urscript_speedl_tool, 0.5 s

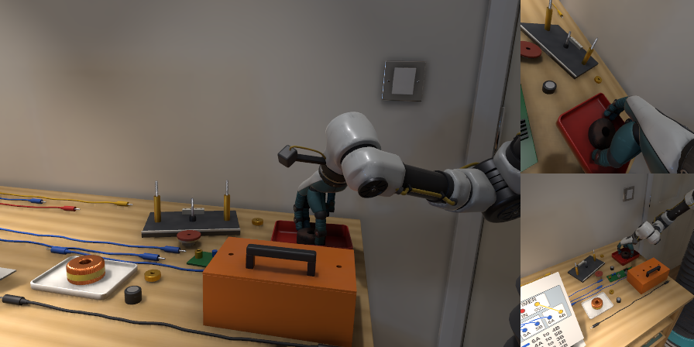R 106 285 711, 0 100 0, -27 0 96, 65, tips 15 7 124, 24 87 126, 7 87 126, -10 40 66, -22 39 60. Base. Camera 1138, 1 23 97, 100 -3 0

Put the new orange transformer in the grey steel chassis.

speedl(in_tool([0.038, -0.003, -0.081, 0.00, 0.00, -0.21]), a=5)
rq_move(79)
set_thumb([0.000, 0.000, 0.000])
set_index([0.000, 0.000, 0.000])
set_middle([0.000, 0.000, 0.000])
set_ring([0.000, 0.000, 0.000])
set_little([0.000, 0.000, 0.000])
set_base([0.000, 0.000, 0.000])
